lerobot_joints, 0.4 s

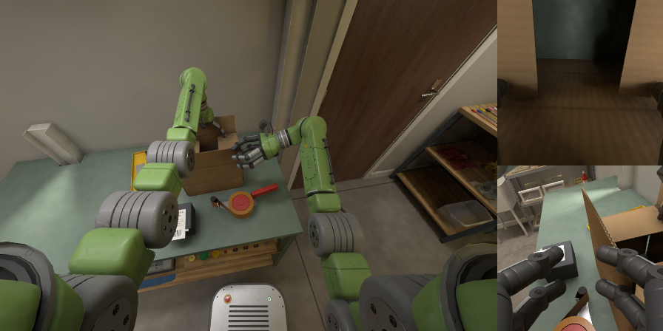R joints -1 -5 80 31 115 -127 68, 516 38 1144, -11 92 -37, 98 5 -17, 29, tips 19 -23 147, 18 23 146, -18 23 147, -18 -22 146. L joints -1 66 0 39 47 -129 -30, 718 185 1055, 4 0 -100, -21 98 -1, 126, tips 19 74 147, 18 -75 146, -18 -74 146, -18 74 147. Torso joints 777. Base. Head 0 52. Camera 109 -1 1617, 61 0 -79, 0 -100 0
{"right_j1.pos": -0.6, "right_j2.pos": -4.7, "right_j3.pos": 80.1, "right_j4.pos": 30.8, "right_j5.pos": 115.3, "right_j6.pos": -126.8, "right_j7.pos": 68.4, "right_grip.pos": 23, "right_thumb_x.pos": 18.7, "right_thumb_y.pos": -22.6, "right_thumb_z.pos": 146.9, "right_index_x.pos": 18.4, "right_index_y.pos": 22.7, "right_index_z.pos": 146.5, "right_middle_x.pos": -18.4, "right_middle_y.pos": 22.9, "right_middle_z.pos": 146.6, "right_ring_x.pos": -18.4, "right_ring_y.pos": -22.4, "right_ring_z.pos": 146.4, "left_j1.pos": -1.1, "left_j2.pos": 66.0, "left_j3.pos": 0.5, "left_j4.pos": 38.9, "left_j5.pos": 46.6, "left_j6.pos": -129.3, "left_j7.pos": -30.5, "left_grip.pos": 100, "left_thumb_x.pos": 18.6, "left_thumb_y.pos": 73.7, "left_thumb_z.pos": 146.8, "left_index_x.pos": 18.4, "left_index_y.pos": -74.7, "left_index_z.pos": 146.0, "left_middle_x.pos": -18.4, "left_middle_y.pos": -73.8, "left_middle_z.pos": 146.3, "left_ring_x.pos": -18.4, "left_ring_y.pos": 74.0, "left_ring_z.pos": 146.8, "t1.pos": 777.2, "forward.pos": 0.0, "left.pos": 0.0, "turn_left.pos": 0.0, "pan.pos": -0.1, "tilt.pos": 52.0}

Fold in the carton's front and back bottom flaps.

{"right_j1.pos": -0.6, "right_j2.pos": -3.9, "right_j3.pos": 79.6, "right_j4.pos": 30.4, "right_j5.pos": 115.2, "right_j6.pos": -126.8, "right_j7.pos": 68.2, "right_grip.pos": 23, "right_thumb_x.pos": 18.7, "right_thumb_y.pos": -22.5, "right_thumb_z.pos": 146.9, "right_index_x.pos": 18.4, "right_index_y.pos": 23.0, "right_index_z.pos": 146.5, "right_middle_x.pos": -18.4, "right_middle_y.pos": 22.9, "right_middle_z.pos": 146.5, "right_ring_x.pos": -18.4, "right_ring_y.pos": -22.7, "right_ring_z.pos": 146.5, "left_j1.pos": -1.0, "left_j2.pos": 65.9, "left_j3.pos": 0.2, "left_j4.pos": 38.9, "left_j5.pos": 46.3, "left_j6.pos": -128.7, "left_j7.pos": -30.7, "left_grip.pos": 100, "left_thumb_x.pos": 19.2, "left_thumb_y.pos": 73.2, "left_thumb_z.pos": 146.4, "left_index_x.pos": 18.4, "left_index_y.pos": -73.3, "left_index_z.pos": 146.5, "left_middle_x.pos": -18.4, "left_middle_y.pos": -73.5, "left_middle_z.pos": 146.4, "left_ring_x.pos": -18.4, "left_ring_y.pos": 74.0, "left_ring_z.pos": 146.9, "t1.pos": 776.9, "forward.pos": -0.1, "left.pos": -0.2, "turn_left.pos": 0.0, "pan.pos": -0.2, "tilt.pos": 52.0}
